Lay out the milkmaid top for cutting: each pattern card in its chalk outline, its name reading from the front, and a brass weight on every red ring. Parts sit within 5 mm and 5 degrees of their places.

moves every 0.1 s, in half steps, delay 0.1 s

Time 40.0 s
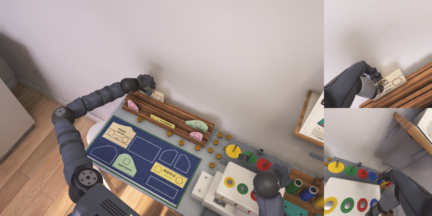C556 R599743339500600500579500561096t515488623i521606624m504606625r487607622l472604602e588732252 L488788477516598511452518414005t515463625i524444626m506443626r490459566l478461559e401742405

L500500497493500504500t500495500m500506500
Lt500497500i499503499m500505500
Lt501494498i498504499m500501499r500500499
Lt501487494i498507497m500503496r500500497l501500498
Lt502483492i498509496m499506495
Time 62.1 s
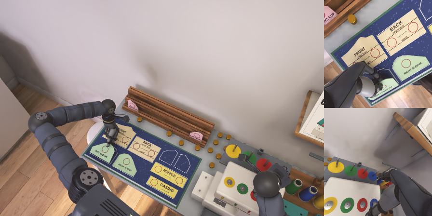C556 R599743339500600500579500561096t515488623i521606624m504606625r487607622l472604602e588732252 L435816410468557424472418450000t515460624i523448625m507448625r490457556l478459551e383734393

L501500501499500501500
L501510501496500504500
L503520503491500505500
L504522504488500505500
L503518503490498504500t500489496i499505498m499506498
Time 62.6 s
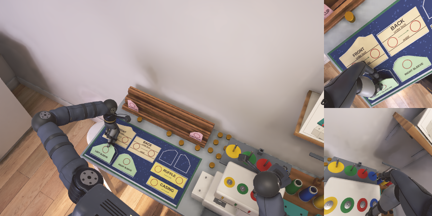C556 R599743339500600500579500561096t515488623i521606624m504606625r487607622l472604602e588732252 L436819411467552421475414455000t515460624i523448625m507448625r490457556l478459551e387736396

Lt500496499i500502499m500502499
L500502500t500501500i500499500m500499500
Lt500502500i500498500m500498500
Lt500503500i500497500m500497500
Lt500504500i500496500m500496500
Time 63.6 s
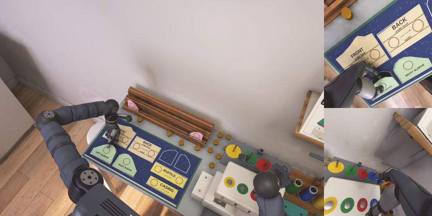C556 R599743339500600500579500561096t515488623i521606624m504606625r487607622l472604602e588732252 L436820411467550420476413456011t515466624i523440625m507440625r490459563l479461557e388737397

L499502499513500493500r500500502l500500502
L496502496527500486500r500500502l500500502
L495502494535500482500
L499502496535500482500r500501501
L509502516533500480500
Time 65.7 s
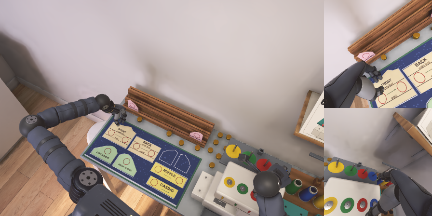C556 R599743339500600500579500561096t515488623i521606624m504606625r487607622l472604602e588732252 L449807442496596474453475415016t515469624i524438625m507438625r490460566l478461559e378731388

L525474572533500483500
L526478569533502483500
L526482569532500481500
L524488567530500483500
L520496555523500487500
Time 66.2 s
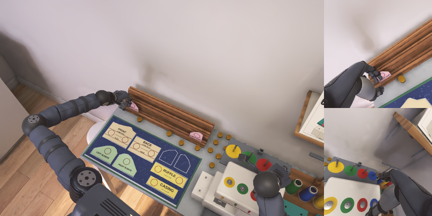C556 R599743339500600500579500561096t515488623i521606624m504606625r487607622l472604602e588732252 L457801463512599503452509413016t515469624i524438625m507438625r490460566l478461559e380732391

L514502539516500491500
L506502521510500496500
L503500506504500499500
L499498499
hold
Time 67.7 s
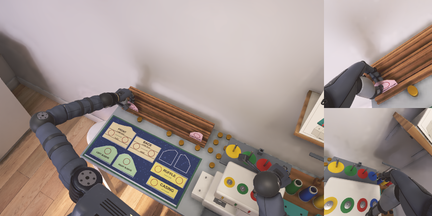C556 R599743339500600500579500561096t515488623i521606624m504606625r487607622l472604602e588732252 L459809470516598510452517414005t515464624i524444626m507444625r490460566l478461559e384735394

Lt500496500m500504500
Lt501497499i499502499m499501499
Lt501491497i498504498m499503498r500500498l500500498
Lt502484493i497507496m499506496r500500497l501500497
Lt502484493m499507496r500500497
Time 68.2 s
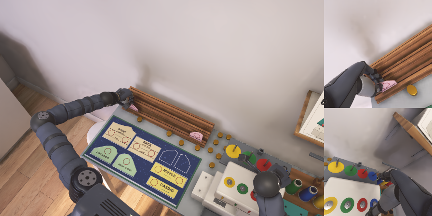C556 R599743339500600500579500561096t515488623i521606624m504606625r487607622l472604602e588732252 L459809470515599508452514413000t515460624i524447626m506447625r490460565l478461558e385735395

L499496499i498509497m499508496r500500497l501499498
L500478497t502485495r500500497l501500498
L503458492499500501500r500500497l500500498
L522454474491500505500m500507497r500500497l500500498
L546464455483500511500
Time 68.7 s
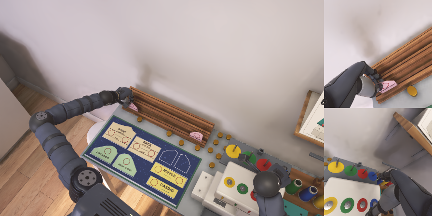C556 R599743339500600500579500561096t515488623i521606624m504606625r487607622l472604602e588732252 L460803468514599507452513413000t514460624i524448626m505448625r490460560l479460555e383734394

L566484439477500513500t502484494r500499497l500499498
L575502434473500514500
L578512431471500516500
L578516431471500516500r499499499l500499499
L576516429473500514500
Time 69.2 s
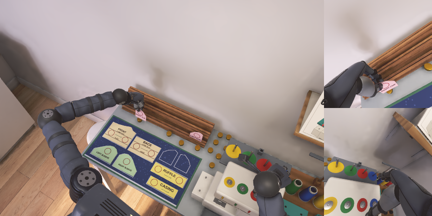C556 R599743339500600500579500561096t515488623i521606624m504606625r487607622l472604602e588732252 L477801450501599484452487413000t514460624i524448626m506448625r490459557l479459552e395739402

L575518431473500514500
L576518432473500514500r500498499
L578518431471502516500
L576518429471502516500e588520528
L575520431473500514500e588516522
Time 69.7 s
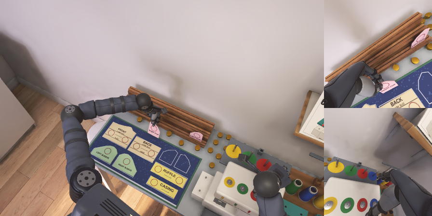C556 R599743339500600500579500561096t515488623i521606624m504606625r487607622l472604602e588732252 L497806431487590459456458421000t514460624i524448626m506448625r490457556l478458551e417745411

L575518431473500514500
L576520429471500516500
L576522429471500516500
L575524431474500516500
L572526431475500515500
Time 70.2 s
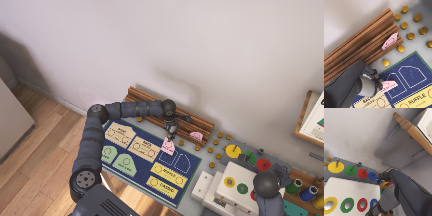C556 R599743339500600500579500561096t515488623i521606624m504606625r487607622l472604602e588732252 L517811411475574438464433435000t514460624i524448626m506448625r490457556l478458551e443752412

L569526433475500512500
L554522447480500511500e573518482
L537518463487500507500e553508487
L518508484e527502494
L504502496e506506497
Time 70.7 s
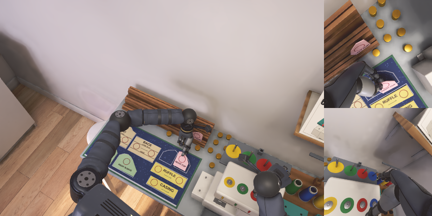C556 R599743339500600500579500561096t515488623i521606624m504606625r487607622l472604602e588732252 L531816396468559426471419448000t514460624i524448626m506448625r490457556l478458551e460756409

Le500502500
hold
hold
L503510503494498505500t501485494
L503520506490496510500
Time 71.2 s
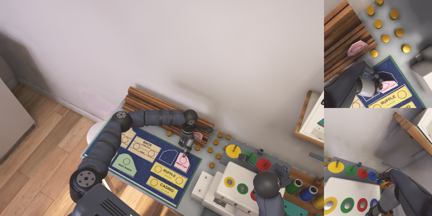C556 R599743339500600500579500561096t515488623i521606624m504606625r487607622l472604602e588732252 L532816396469559426471419448000t514460624i524448626m506448625r490457556l478458551e461757408

L503522506490496510500
L503516506491496508500t501488495i499506497m500506497
L503508503t500496499i500502499m500502499
Lt500501500i500499500m500499500
Lt500502500i500498500m500498500
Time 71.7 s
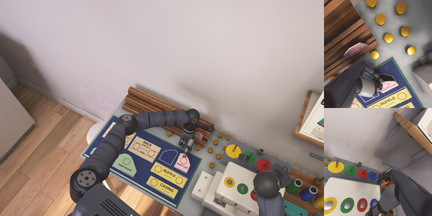C556 R599743339500600500579500561096t515488623i521606624m504606625r487607622l472604602e588732252 L532820397467551420479414454000t514460624i524448625m506447625r490457556l478458551e465759406

L499500499t500503500i500496500m500497500
Lt500504500i500496500m500496500
Lt500504500i499494500m500495500r500502503l500501502
Lt501503500m500496500r500503504l501502505
Lt501501500i500497500r500502507l500501504
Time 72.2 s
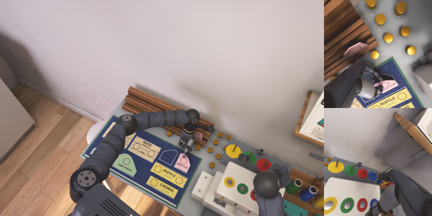C556 R599743339500600500579500561096t515488623i521606624m504606625r487607622l472604602e588732252 L532820397467551421478414454010t514466624i523442625m506441625r490458558l478459553e465759406

hold
L500500500501500499500r500501503l500500502
L499500499514500492500r500500502
L499500496527500486500r500500502l500500502
L495500494533500480500r500500502
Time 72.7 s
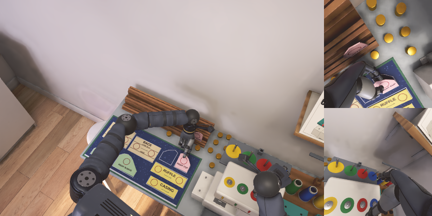C556 R599743339500600500579500561096t515488623i521606624m504606625r487607622l472604602e588732252 L532821397469558424475418448012t515466624i524440625m506440625r490460564l478460557e461758408

L497502497533500480500
L508504517535500482500r500500501l501500501
L521498535535500482500l501501502
L519470529535500482500l501501501
L507448513532500481500e475470512
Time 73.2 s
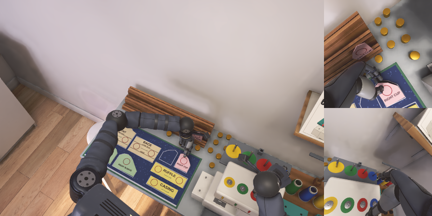C556 R599743339500600500579500561096t515488623i521606624m504606625r487607622l472604602e588732252 L535821402482583447463445426012t515466624i524440625m506440625r490460566l479461559e453755410

L499458501519500488500e481474509
hold
hold
hold
hold
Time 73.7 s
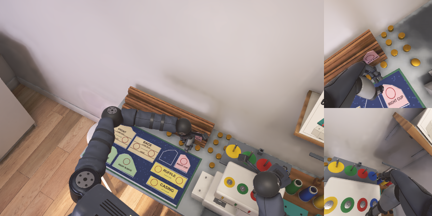C556 R599743339500600500579500561096t515488623i521606624m504606625r487607622l472604602e588732252 L536815403488590457459456420012t515466624i524440625m506440625r490460566l479461559e450751412

hold
L499500499
hold
hold
hold
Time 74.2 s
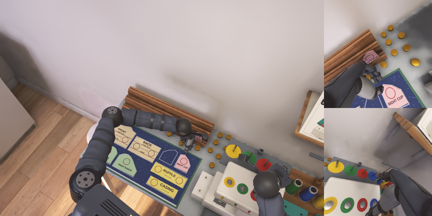C556 R599743339500600500579500561096t515488623i521606624m504606625r487607622l472604602e588732252 L535815403488590457459456420012t515466624i524440625m506440625r490460566l479461559e450751412

hold
L510496493504508499500t500509500i500492500m500491500
L522492488509516495500t500512500i500488500m500488500
L533490483512524492500
L540490482514530492500
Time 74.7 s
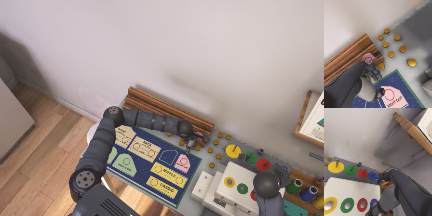C556 R599743339500600500579500561096t515488623i521606624m504606625r487607622l472604602e588732252 L539814401486592463450462423033t515477624i524429625m506429625r490460566l479461559e453751411

L546488485514532492500t500502500
L549488488513530491500
L548490493513530491500
L550494498513532491500
L552498503512532489500
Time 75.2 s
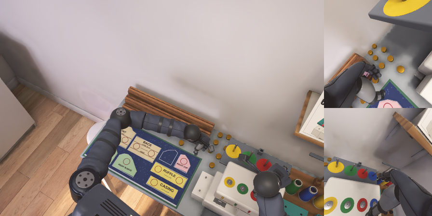C556 R599743339500600500579500561096t515488623i521606624m504606625r487607622l472604602e588732252 L552812399485597480426476437036t515479624i524428625m506428625r490460566l479461559e461751409

L552500509510532488500
L553504513508532488500
L555508515508532488500e526502490
L553512516508532488500
L554512518508532488500
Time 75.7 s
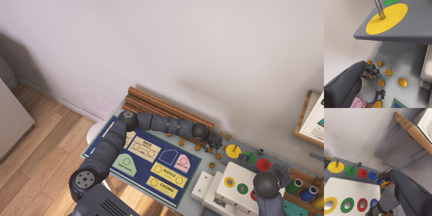C556 R599743339500600500579500561096t515488623i521606624m504606625r487607622l472604602e588732252 L567813403492599491409489461036t515479624i524428625m506428625r490460566l479461559e469752406

L553514519508532488500
L553514519508532488500
L553516516508532488500
L552516515508532488500
L542512513507526490500
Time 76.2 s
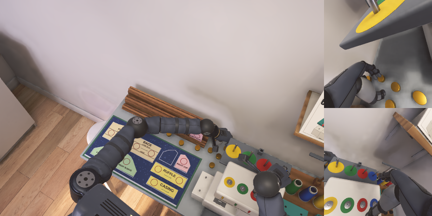C556 R599743339500600500579500561096t515488623i521606624m504606625r487607622l472604602e588732252 L582817408501600498401501490036t515479624i524428625m506428625r490460566l479461559e479757400

L529508508505518493500
L514504503
hold
L500500500501500499500
hold
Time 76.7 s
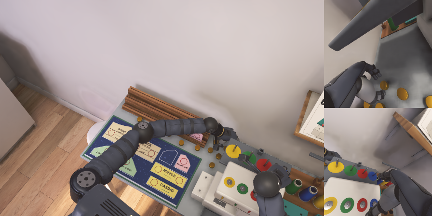C556 R599743339500600500579500561096t515488623i521606624m504606625r487607622l472604602e588732252 L586818409504600500400504498036t515479624i524428625m506428625r490460566l479461559e483759397

L500502500
L499514501
L501526501t500496500i500504500m500504500
L501530501t500495500i500505500m500505500
L500526500t500495500i500505500m500505500
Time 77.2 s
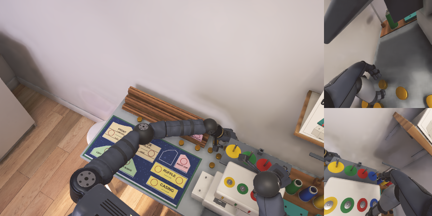C556 R599743339500600500579500561096t515488623i521606624m504606625r487607622l472604602e588732252 L587823409504600500400504498030t515476624i524431625m506431625r490460566l479461559e484762395

L500514500t500496500i500505500m500505500
L500504500t500496500i500505500m500505500
Lt500501500i500506500m500505500
Lt500498499i500502499m500501499
Lt501491498i499503499m500502499r500500498l500500499
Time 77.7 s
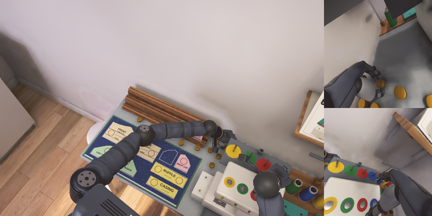C556 R599743339500600500579500561096t515488623i521606624m504606625r487607622l472604602e588732252 L587825410504600501400504498023t515475624i524437626m506437626r490460566l479461559e484762395

Lt502484496i499504498m500504498r500500497l500500497
L500496500t502485496i499506498m500505498r500500497l501500497
L499478499500502503500i499508498m500507498r500500497
L492456500t501487497r500500497l501499498e489472518
L463446499500506500500r500500497l500500498e453468541
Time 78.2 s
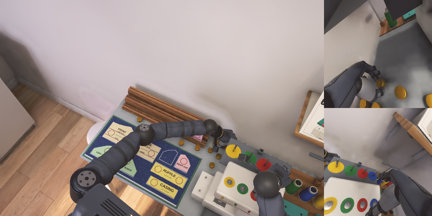C556 R599743339500600500579500561096t515488623i521606624m504606625r487607622l472604602e588732252 L586821410503600500400503499021t515472624i524436625m507436625r490460562l479460556e483760396

L429448500500512500500r500500497l500500498
L405460500500516500500t501486496r500500497l500500498
L397470500499516499500
L392480501499516499500r500499498l500499498
L391484503499518501500
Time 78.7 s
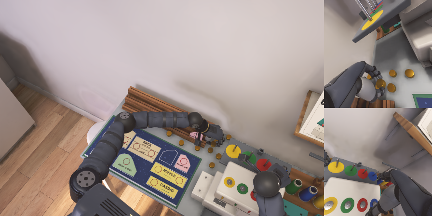C556 R599743339500600500579500561096t515488623i521606624m504606625r487607622l472604602e588732252 L562811410504600501401504511021t515472624i524436626m507436626r491460558l479460553e458756409

L391490506499518501500
L392494510497516500500r499499499l500499499e400486513
L390500517499516501500
L392504521499516501500
L394508524499516501500m499506497r500498499
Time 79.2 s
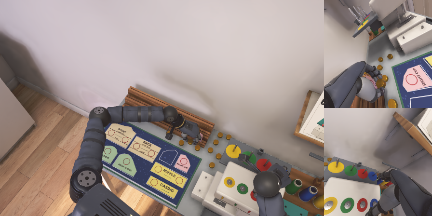C556 R599743339500600500579500561096t515488623i521606624m504606625r487607622l472604602e588732252 L533810413504600500404504526021t515472624i524436626m507436626r490459557l478459551e431753412

L394508527499516501500
L393510525499516501500
L394510524499514501500
L397508524499514501500
L396508526499514501500
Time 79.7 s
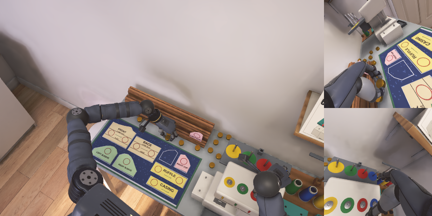C556 R599743339500600500579500561096t515488623i521606624m504606625r487607622l472604602e588732252 L505812420503600498408504539021t515472624i524436626m506437625r490457556l478458551e409749408

L394508524500516500500
L394506521500516500500
L394504521501516501500
L394504521501516501500
L394504521499516501500
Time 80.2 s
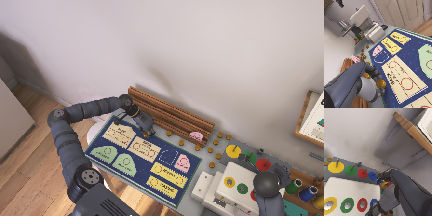C556 R599743339500600500579500561096t515488623i521606624m504606625r487607622l472604602e588732252 L476814426503600499415503552021t515472624i524436626m506437625r490457556l478458551e394741401

L393504520499516501500
L395504518500516500500
L393504517501516501500
L393506517501516501500
L399510517500516500500
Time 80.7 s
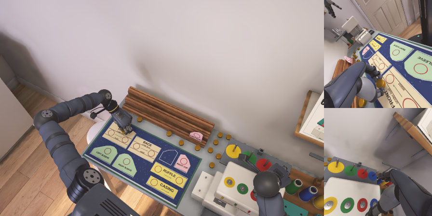C556 R599743339500600500579500561096t515488623i521606624m504606625r487607622l472604602e588732252 L447815431503600499423503564021t515472624i524436626m506437625r490457556l478458551e386734396

L416522512499512501500
L440530509500510503500
L467534506501506501500t500486496
L489534502t500490497i499506498m500504498
L500522500t500497499i500502499m500502499
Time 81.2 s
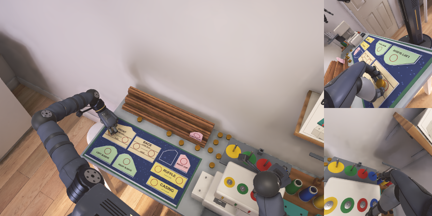C556 R599743339500600500579500561096t515488623i521606624m504606625r487607622l472604602e588732252 L433823434502600498428503570021t515472624i524436625m506436625r490457556l478458551e387734396

Lt501501500i500499500m500499500
Lt501502500i500497500m500498500
Lt500503500i500496500m500497500
Lt500503500i500496500m500496500
Lt500502500i500497500r500501501l500501501
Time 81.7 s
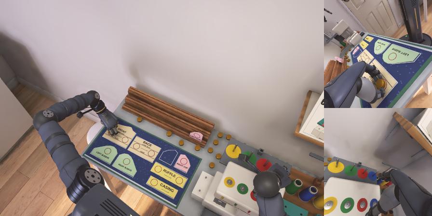C556 R599743339500600500579500561096t515488623i521606624m504606625r487607622l472604602e588732252 L434824434502600498428503569029t515476624i524432625m506433625r490457556l478458551e387735396

Lm500497500r500503503l501502503
Lr500502506l501502505
Lr500501504
Lr500500503
Lr500500502l500500502
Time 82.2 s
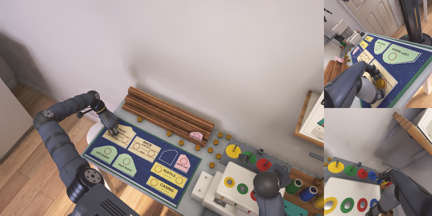C556 R599743339500600500579500561096t515488623i521606624m504606625r487607622l472604602e588732252 L434824434502600498428503569032t515476624i524430625m506430625r490460562l479461556e387735396

Lr500500502
L500496500r500500502l500500502
L504476502r500500502l500500502
L515458508t500502500i499497500m501498500r500500502
L546460523503496497500r500500502
L578476540506494495500i500498500
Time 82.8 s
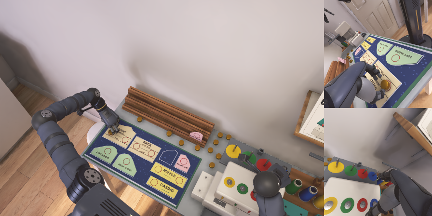C556 R599743338500600500579500561096t515488623i521606624m504606625r487607622l472604602e588732252 L438817436503600499427503569035t515478624i523428625m507429625r490460565l478461559e387734396

L594492549506494492500
L598502553506494492500
L597508552507492493500
L591508549509492492500e560534529
L575508540507494493500e553522522
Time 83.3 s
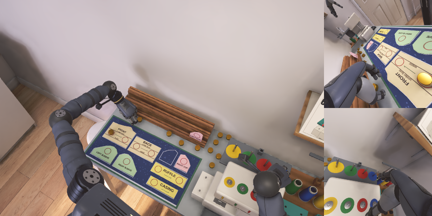C556 R599743339500600500579500561096t515488623i521606624m504606625r487607622l472604602e588732252 L464818450510599505423504564036t515478624i524428625m507428625r490460566l478461559e401746405

L554504529
L526504514504498499500
hold
hold
hold
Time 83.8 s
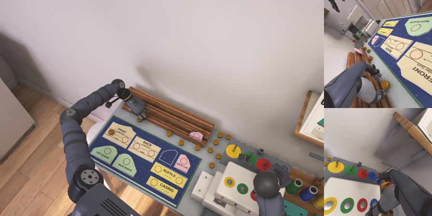C556 R599743339500600500579500561096t515488623i521606624m504606625r487607622l472604602e588732252 L471818454511599509422503563036t515478624i524428625m507428625r490460566l478461559e407748407

L500514500
L500528500t500496500i500504500m500504500
L500532500i500505500
L499526499t500496500i500505500m500504500
L499514499t500496500i500505500m500504500
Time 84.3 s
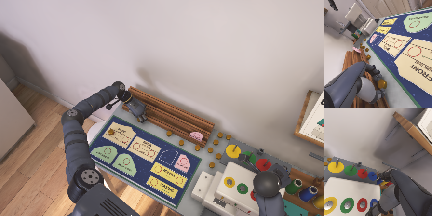C556 R599743339500600500579500561096t515488623i521606624m504606625r487607622l472604602e588732252 L471824454511599509422504563028t515475624i524432625m507432625r490460566l478461559e408751407

Li500505500m500504500
L500500500t500497500i500505500m500504500
Lt500499500i500501500m499500500
Lt501493498i499502499m499502499r500500499l501500499
Lt501487497i499505498m500504498r500500497l501500497
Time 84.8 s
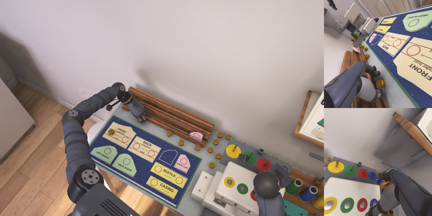C556 R599743339500600500579500561096t515488623i521606624m504606625r487607622l472604602e588732252 L471825454511599509422503563023t515473624i524436626m506435625r490460566l479461559e408751407

L500496500t501486496i499506498m500506498
L500478497i499507498m500507498r500500497l501500497
L496458493500502500500i499508498r500500497
L483452470500510500500r500500497l500500498
L467460443500520500500r500500497l500500498
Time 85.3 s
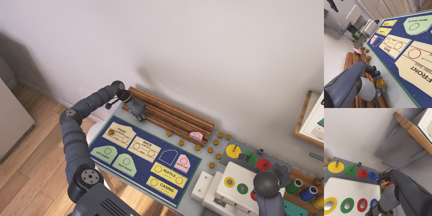C556 R599743339500600500579500561096t515488623i521606624m504606625r487607622l472604602e588732252 L470819453511599509423503564021t515471624i524436625m506435625r490460561l479461555e406749407

L455476422500526500500
L450488413499528499500i498507498r500499497l500499498
L447500410499528499500
L450510413500528500500
L462522432499522501500r499499499l500499499
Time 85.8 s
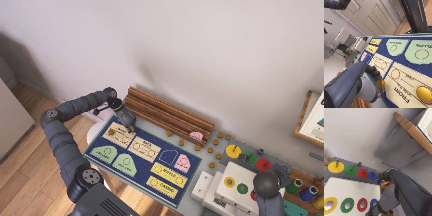C556 R599743339500600500579500561096t515488623i521606624m504606625r487607622l472604602e588732252 L456816429514599506443503582021t515472624i523436625m506436625r491459557l479460552e389736398

L475532455497514500500
L487536477
L496534493500504500500t500490498i499505499m500505498r500499499
L500520500500502500500t500497499i500502499m500502499r501500500
Lt500501500i500499500m500499500
